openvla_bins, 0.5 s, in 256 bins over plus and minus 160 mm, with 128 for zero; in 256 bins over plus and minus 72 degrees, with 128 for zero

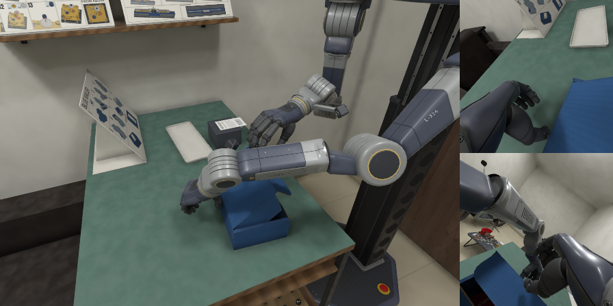R 94 -3 651, -42 89 17, -64 -16 -75, 48, tips 15 15 124, 21 78 126, 4 78 125, -13 79 121, -28 80 110. L -65 145 731, 22 66 72, 91 12 -39, 49, tips 15 -15 124, 21 -78 125, 4 -78 125, -13 -79 121, -28 -81 109. Base. Camera 1387, -2 -82 -57

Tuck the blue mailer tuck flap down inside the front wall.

131 164 154 128 128 128 128 128 128 128 128 128 128 128 128 128 128 128 128 128 128 128 131 127 129 128 128 128 129 128 128 128 128 128 128 128 128 128 128 128 128 128 128 128 128 128 128
